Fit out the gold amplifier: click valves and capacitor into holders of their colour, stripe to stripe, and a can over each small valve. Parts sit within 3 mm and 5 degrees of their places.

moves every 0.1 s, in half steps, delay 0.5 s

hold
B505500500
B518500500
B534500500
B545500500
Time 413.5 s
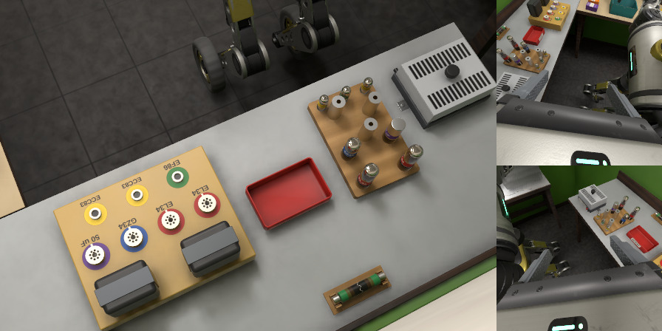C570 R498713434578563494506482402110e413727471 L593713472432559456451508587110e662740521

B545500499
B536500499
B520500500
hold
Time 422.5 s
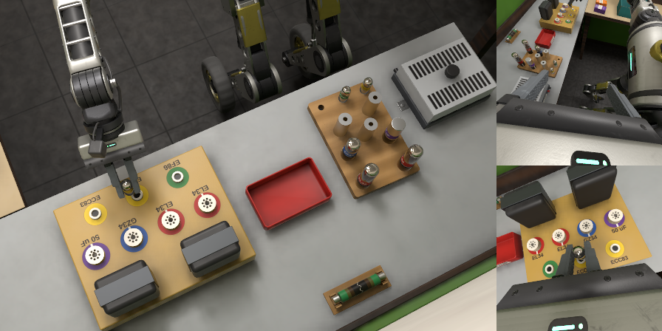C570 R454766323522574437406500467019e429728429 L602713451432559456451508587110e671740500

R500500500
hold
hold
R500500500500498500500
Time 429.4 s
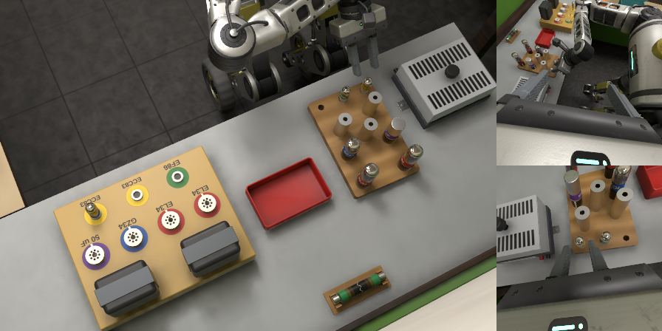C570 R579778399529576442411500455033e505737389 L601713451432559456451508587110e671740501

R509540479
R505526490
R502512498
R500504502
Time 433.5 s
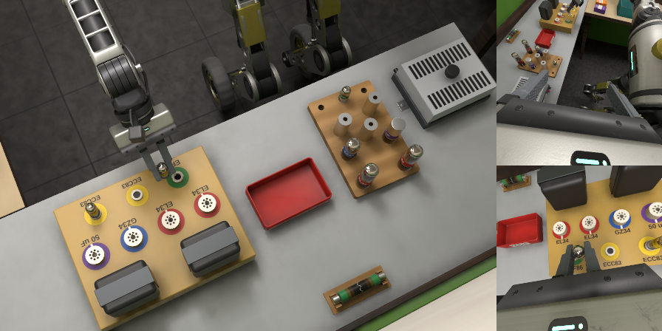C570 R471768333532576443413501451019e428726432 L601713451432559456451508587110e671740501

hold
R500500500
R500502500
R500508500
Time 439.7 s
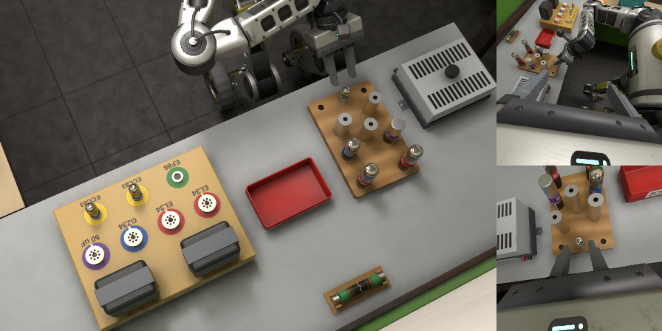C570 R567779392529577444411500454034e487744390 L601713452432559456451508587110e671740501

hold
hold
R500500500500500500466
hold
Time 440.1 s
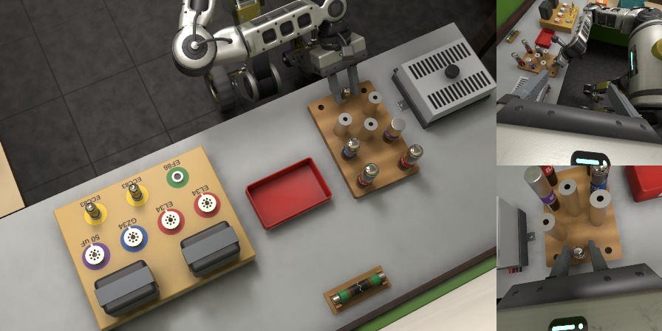C570 R570788387529577444411500454034e487748391 L601713451432559456451508587110e671740501

hold
hold
R500496500
R496478498
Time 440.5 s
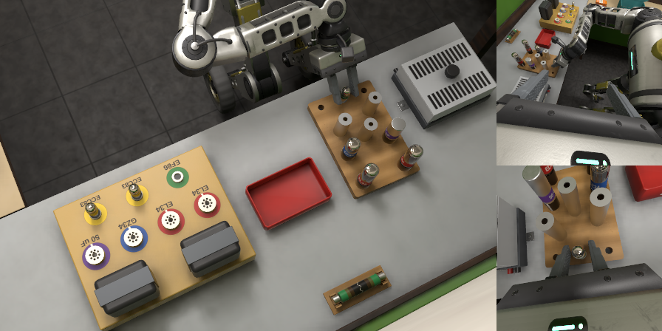C570 R570788387529577443411500454034e487748391 L601713451432559456451508587110e671740501

R486458493e488472495
R461454479e454464499
R436462466e421468511
R417474456502498500500e396472525
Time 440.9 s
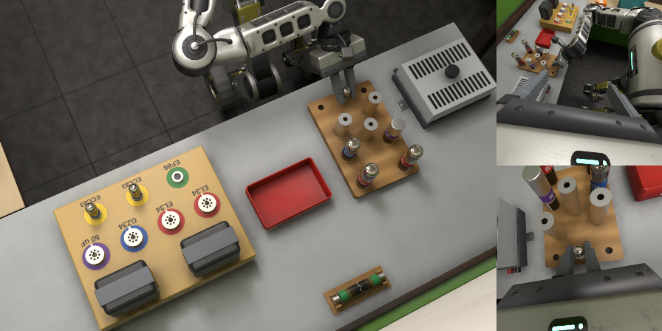C570 R570788387529577443411500454019e487748391 L602713451432559456451508587110e671740501

R411480452e389472537
R409486448e393474547
R407488448e400474556
R407492450500498500500e404474564
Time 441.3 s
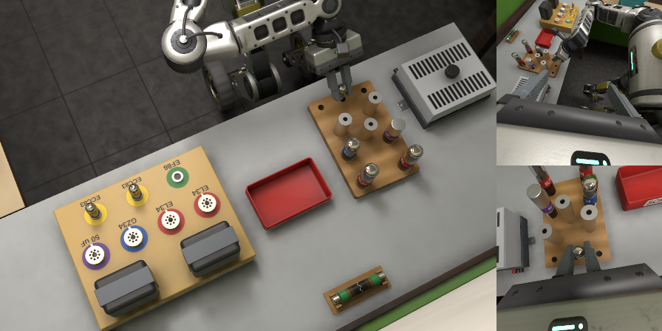C570 R564780384529577443411500454019e482744391 L602713451432559456451508587110e671740501

R407490450
R407490450
R407490450
R407490448498498502500
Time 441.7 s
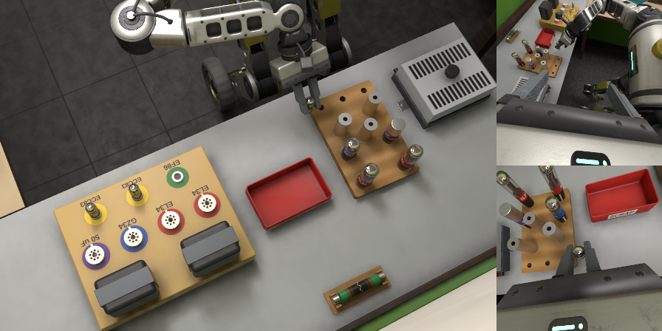C570 R545776373530578444412501453019e460738398 L602713451432559456451508587110e671740501

R407490450
R407490450
R407492450
R409492450500498500500
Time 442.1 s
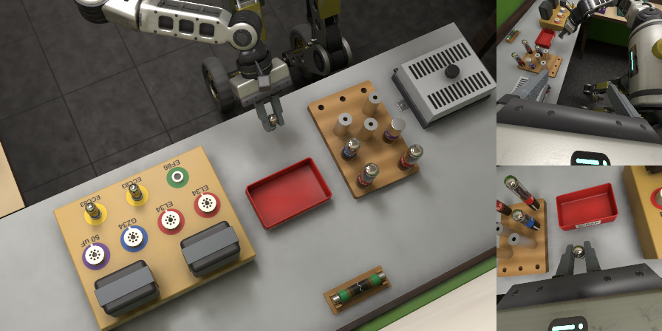C570 R525774362530578445412501452019e441732412 L602713451432559456451508587110e671740501

R409492450
R415496452
R425502459
R442510468
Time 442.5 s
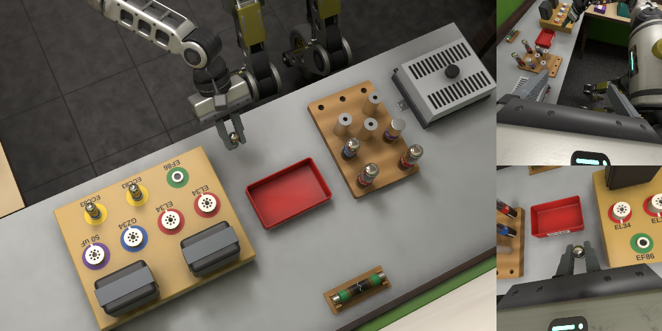C570 R505772351531577444412500452019e432728424 L602713451432559456451508587110e671740501

R459514477
R479512489
hold
hold
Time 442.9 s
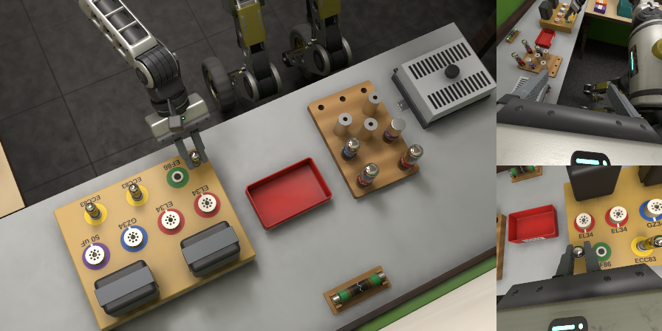C570 R487771340531577445413500451019e429726430 L601713451432559456451508587110e671740501

R500500500
hold
R500508500
R500516500
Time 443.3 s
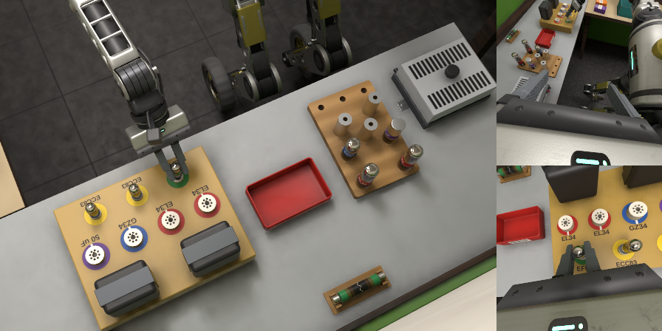C570 R479773336531577445413500451019e428726430 L601713451432559456451508587110e671740501

R500516500
R500514500
R500520500
R500528500
R500538500
R500544500504498500500
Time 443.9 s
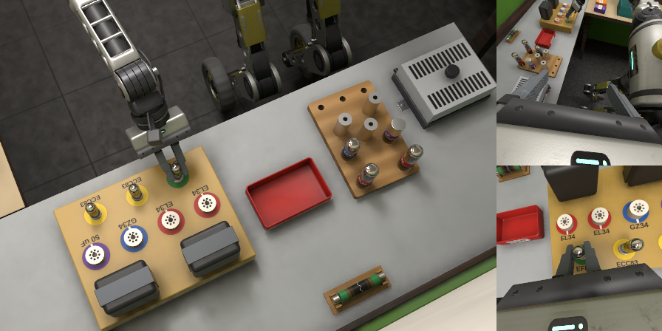C570 R479775336531577445413500451019e429726430 L602713451432559456451508587110e671739501

R500540500
R500538500
R500528500
R500516500
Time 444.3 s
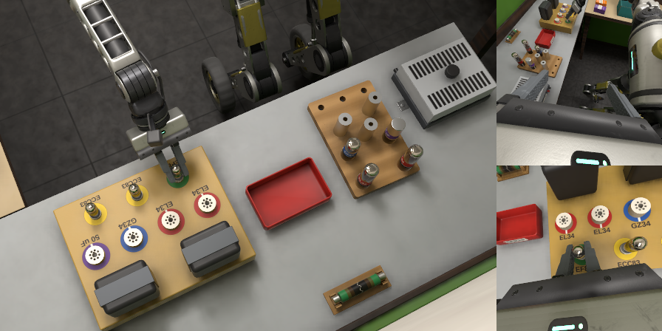C570 R479777336531576444413500451019e428726430 L602713452432559456451508587110e671739501

R500506500
R500498500
R500496500
hold
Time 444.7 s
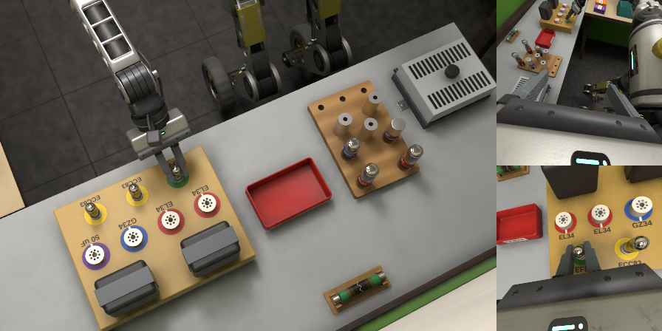C570 R479777336532576443413500451019e429726430 L602713452432559456451509587110e671740501

hold
R500496500500500500515
hold
R500498502
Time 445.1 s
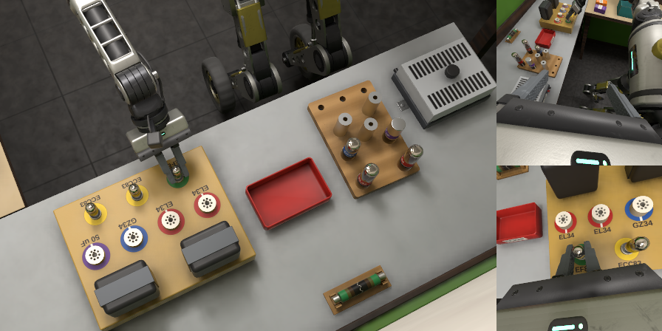C570 R479777336532577445413500450019e429727430 L602713451432559456451508587110e671740501

hold
R500482504
R499444508500502500500
R509414509498504500500
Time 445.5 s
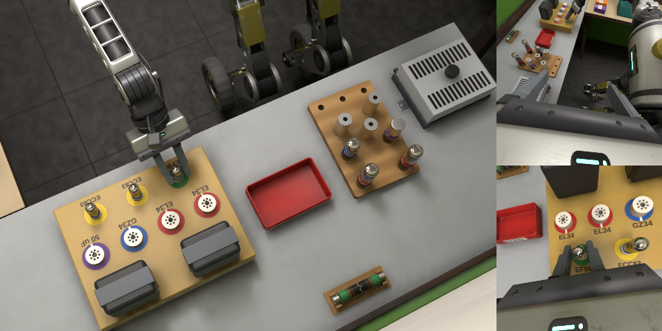C570 R479777336532577445413500450034e429727430 L602713451432559456451508587110e671739501

R528402506498506500500
R552410497498510500512
R575428487498512500500
R592448478498512498500e543506429 Le500498500
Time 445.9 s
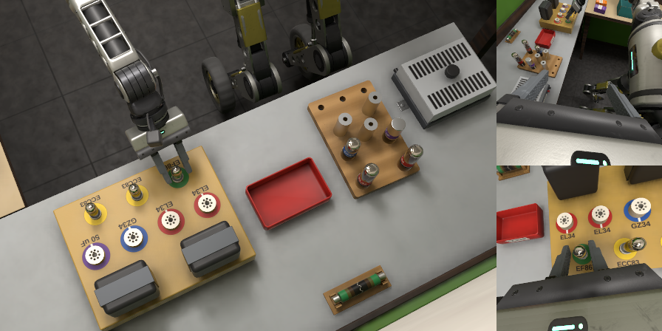C570 R479774337532577445413500450034e428726430 L601713451432559456451508587110e671739501

R600466473498514498500e553502423
R602474471496516498500e563500420
R606484473496516500500e571502421
R606486475494516500500e579498427
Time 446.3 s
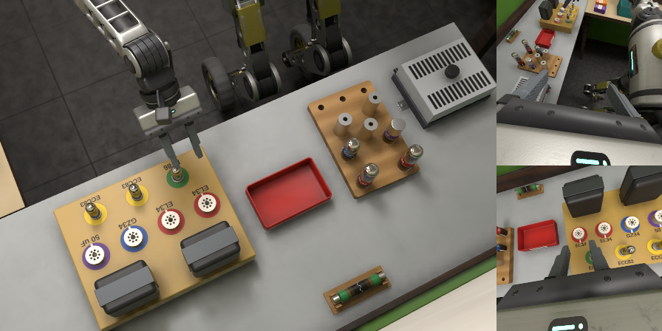C570 R487754337528576442410500456046e429726428 L601713452432559456451508587110e671739501

R607490481496518498500e585496433
R607494489496518498500e590496440
R608500499494518500500e592496448
R608506509494518500500
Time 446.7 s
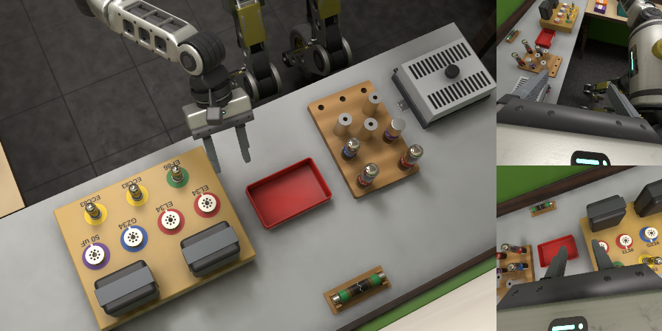C570 R509747332523575438406500465046e441727412 L602713451432559456451508587110e671739501

R605510521496518498500
R600516533496518498500
R595522542494518500500
R591528552496518500500
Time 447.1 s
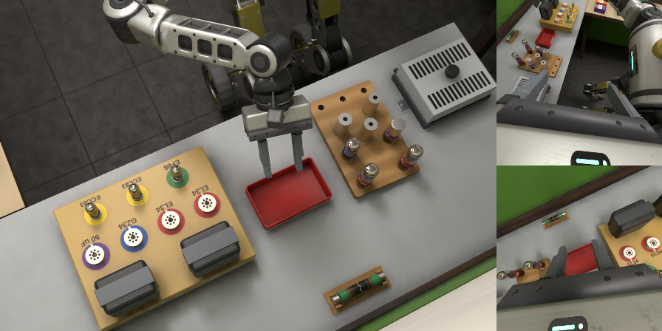C570 R532745329515573433402500478046e459726397 L602713451432559456451508587110e671739502

R584532562496518500500
R580534567496516500500e588498496
R577536571496514500500e588476504
R573536571496514500500e589462512 Le500504498
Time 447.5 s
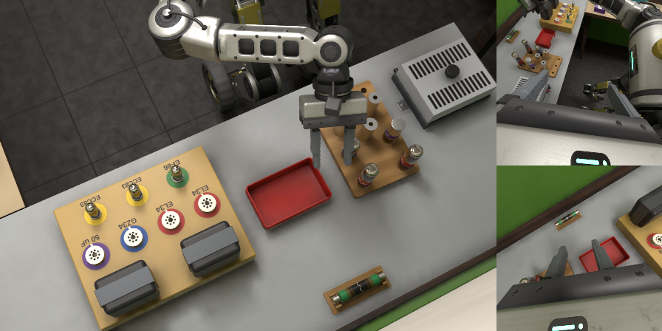C570 R554748334506570429400500491046e480726390 L601713451432559456451508587110e671739501

R571538571498514500500e591470518
R568544569498514500500e596480526
R566544565498512500500e590494530
R555546554498508500500e574504529
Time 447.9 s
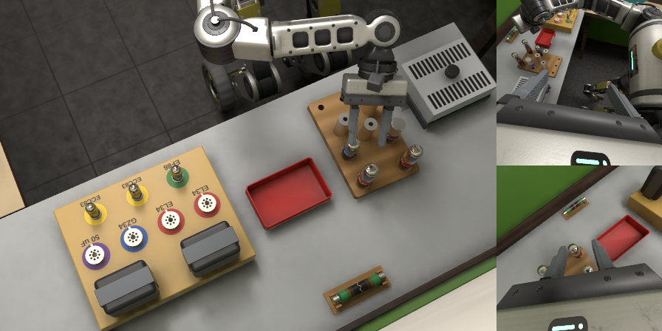C570 R572755348497568427400500504046e499727388 L601713451432559456451508587110e671739501

R538548539500504500500e555506524
R521538521500502500500e531514514
R509518509e516508507
Re500502500
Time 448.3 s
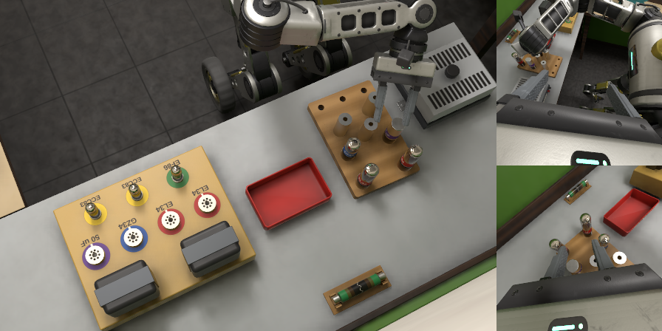C570 R587763363489566425401500514046e519721392 L601713451432559456451508587110e671740501

hold
hold
R500502500
hold
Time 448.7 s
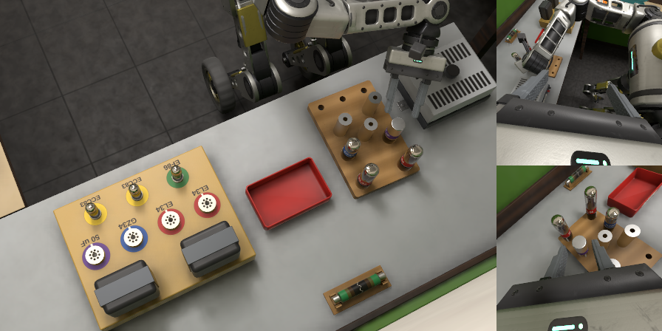C570 R594772370486565425402500518046e532723397 L602713451432559456451508587110e671740501

R498504496500502500500
R495520478500508500500
R491536461500514500500
R490542465500512500500
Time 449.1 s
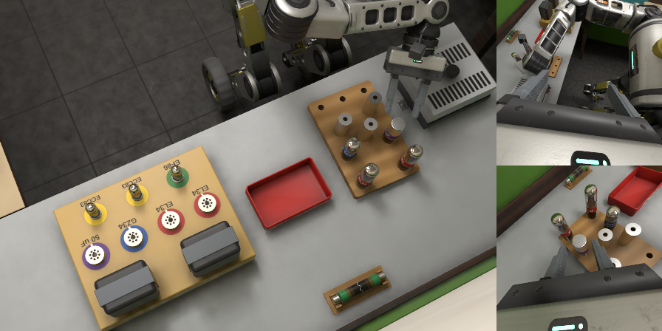C570 R594772370487565425402500518046e532723397 L602713451432559456451508587110e671740501

R495540480500506500500
R499528490500502500500
R500514496
hold
hold
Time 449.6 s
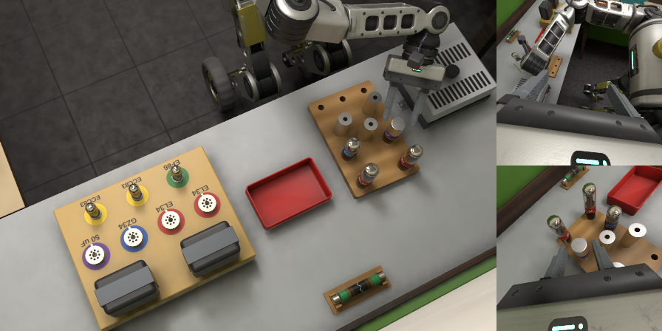C570 R593776366483565426403500523046e532726397 L602713451432559456451508587110e671739501

R500500500500500500460
R500500500500500500460
R500500500500500500468
hold
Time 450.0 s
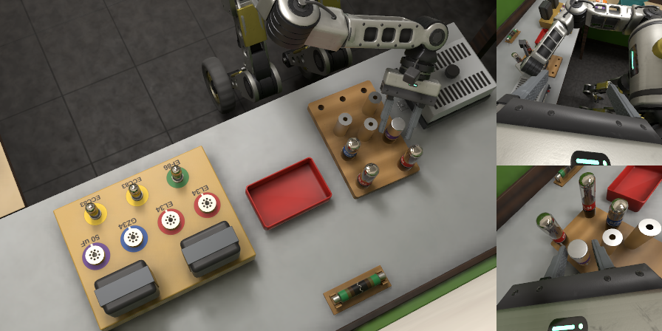C570 R593782363480565427403500526046e533729398 L602713451432559456451508587110e671739501

R500496500
R498470500
R496440500
R488414495
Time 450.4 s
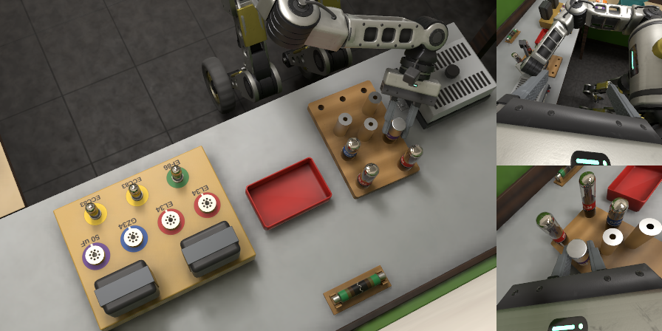C570 R593782363481565427403500526029e533729398 L602713451432559456451508587110e671739501

R475402488500498500500
R453408479500496500500
R432426469500496500500
R414452462500496500500
R406472460500496500500
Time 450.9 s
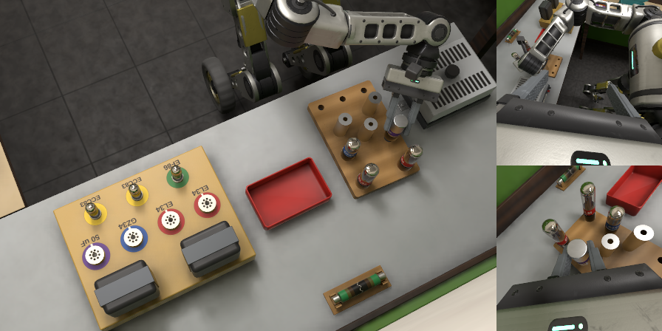C570 R592776363481565427403500526029e532726397 L602713451432559456451508587110e671739501

R401490457500496502500
R401500455500496502500
R401504455500494500500
R401504455500494500500
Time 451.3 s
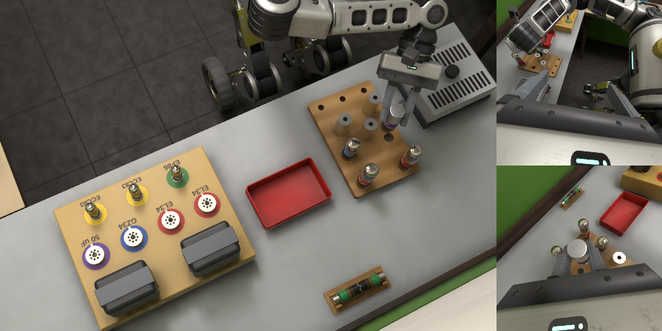C570 R583757358483565426403501523029e521715393 L602713451432559456451508587110e671740501

R399504457500494500500e397502515
R401504457500494500500e398502523
R401504457500494500500
R401506455500494500500
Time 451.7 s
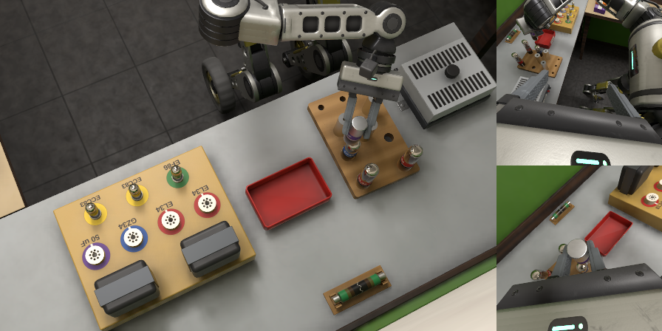C570 R562754349485565426402500520029e498713389 L602713451432559456451508587110e671740501

R399506455500494500500
R399504457500494500500
R401504457500494500500
R401504457500494502500e437510544
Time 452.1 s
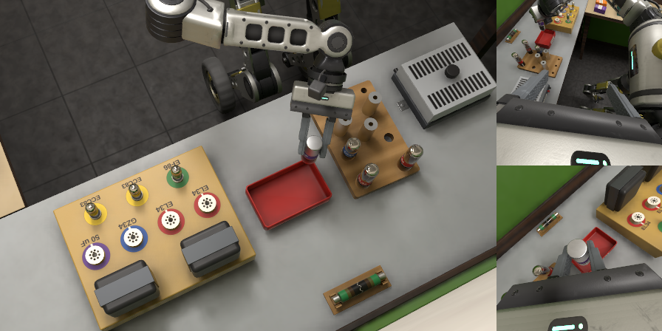C570 R541755340489565425401500515029e476714392 L602713451432559456451508587110e671740501

R401506457500494502500e445510542
R401504457498494500500e453508541
R399504455500494500500e462512536
R399502455500494500500e468512532
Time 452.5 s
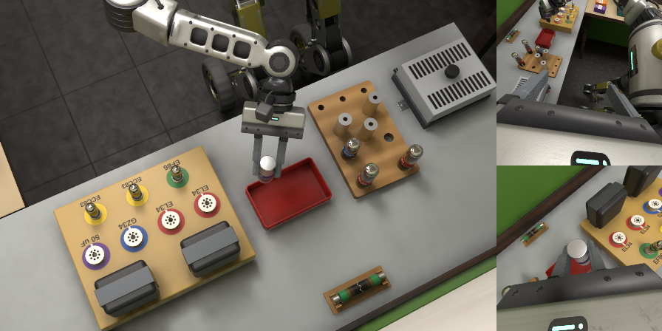C570 R519756330492566425401500511029e457718399 L601713451432559456451508587110e671740501

R401504457500496500500
R401506457500496500500
R401504457500494500500
R401504457498494500500
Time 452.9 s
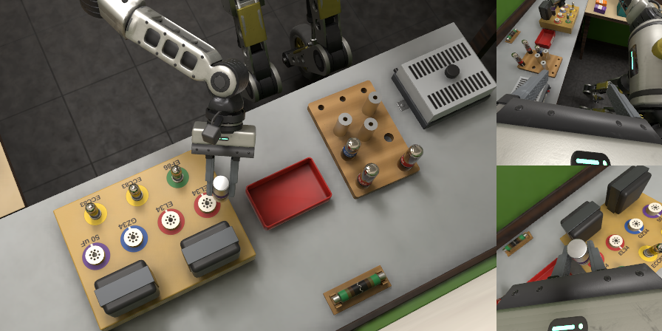C570 R498757320495565425400500506029e445720408 L601713451432559456451508587110e671740501

R399504457498496500500
R401506457500496502500
R410510460500496502500
R420512467
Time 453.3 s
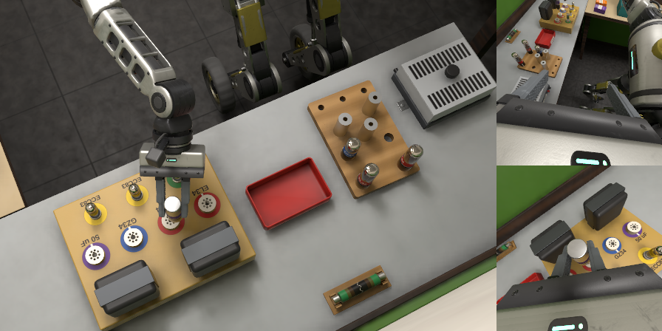C570 R476758310499566425400500502029e440723414 L601713451432559456451508587110e671740501

R438516474
R455520481
R477514490
R492504497
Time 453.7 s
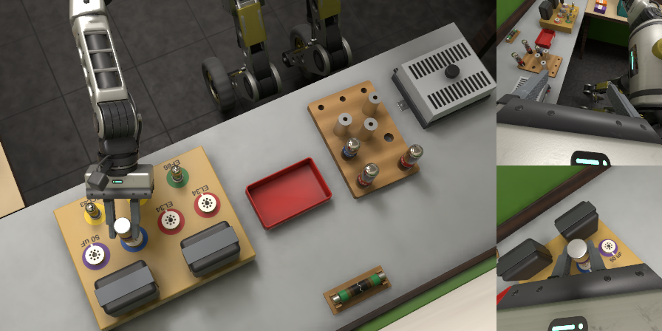C570 R455760301502566425400500498029e440724413 L601713451432559456451508587110e671740501

hold
hold
R502508500500498500500
R500516500
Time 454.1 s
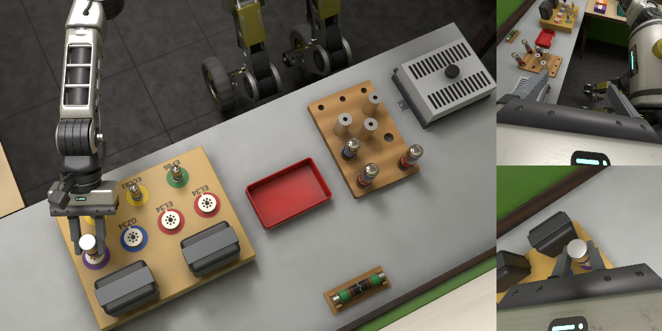C570 R441763295502566425400500497029e444725408 L601713451432559456451508587110e671740501

R500520500
R500522500
R502530500
R500540500
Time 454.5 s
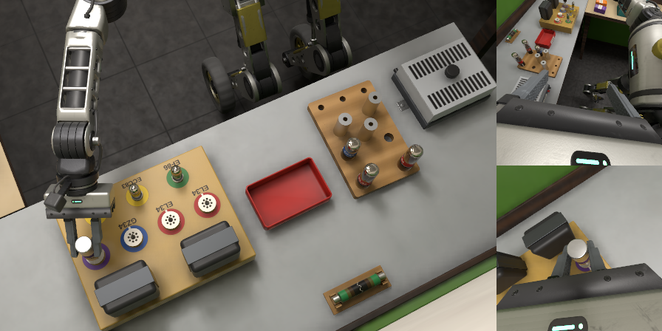C570 R440764294502565424400500497029e445726408 L602713451432559456451508587110e671740501

R500546502
R500560500
R500562500
R502558502
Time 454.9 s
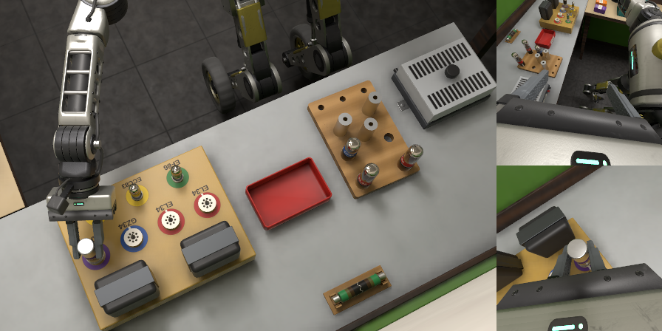C570 R440768294503565424400500497029e445727408 L602713451432559456451508587110e671740501

R502542502
R502524502e504492494
R502510502
R502498502
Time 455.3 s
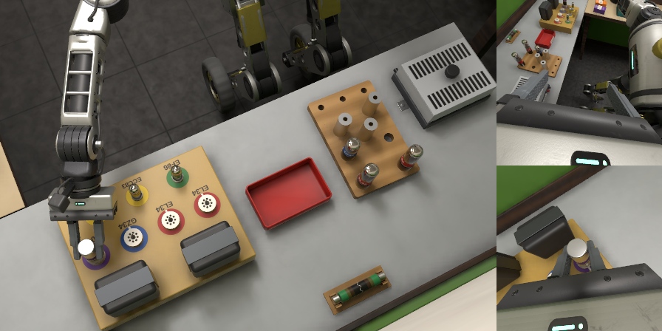C570 R440769294502562421400500497029e445729408 L602713453432559456451509587110e671740501

R502494502
R502494500
hold
hold
